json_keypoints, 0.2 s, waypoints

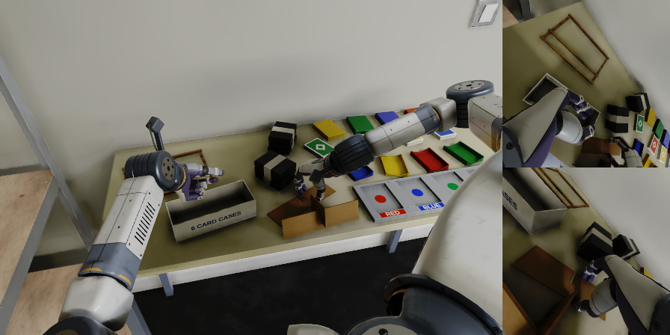R 495 -175 16, 0 0 -100, 100 -5 0, 40, tips 15 19 125, 24 72 125, 6 74 125, -10 41 58, -21 41 53. L 609 54 148, -16 -91 -38, -70 -17 69, 17, tips 15 -31 124, 24 -63 126, 6 -63 125, -10 -40 66, -21 -39 59. Base. Camera 69 378 671, 60 -49 -63, -65 -76 -3
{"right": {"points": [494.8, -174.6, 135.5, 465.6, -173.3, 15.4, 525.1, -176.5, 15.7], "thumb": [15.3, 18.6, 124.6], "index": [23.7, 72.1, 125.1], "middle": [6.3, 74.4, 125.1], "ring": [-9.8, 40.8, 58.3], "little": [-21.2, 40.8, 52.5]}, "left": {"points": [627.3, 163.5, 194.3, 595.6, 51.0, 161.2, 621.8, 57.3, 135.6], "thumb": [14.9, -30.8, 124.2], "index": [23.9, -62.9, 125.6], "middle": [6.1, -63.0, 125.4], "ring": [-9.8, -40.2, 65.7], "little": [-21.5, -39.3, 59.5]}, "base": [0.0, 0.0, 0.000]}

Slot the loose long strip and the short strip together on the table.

{"right": {"points": [495.2, -174.5, 135.5, 472.9, -173.7, 15.5, 517.6, -176.1, 15.5], "thumb": [15.4, 28.1, 123.2], "index": [23.6, 68.8, 124.7], "middle": [6.1, 69.3, 123.8], "ring": [-9.9, 41.3, 57.5], "little": [-21.0, 41.1, 51.8]}, "left": {"points": [627.7, 163.4, 194.0, 596.1, 50.9, 160.9, 622.2, 57.2, 135.4], "thumb": [15.0, -31.3, 125.0], "index": [23.9, -62.3, 125.6], "middle": [5.8, -63.3, 125.4], "ring": [-9.8, -40.2, 65.8], "little": [-21.0, -39.4, 58.9]}}
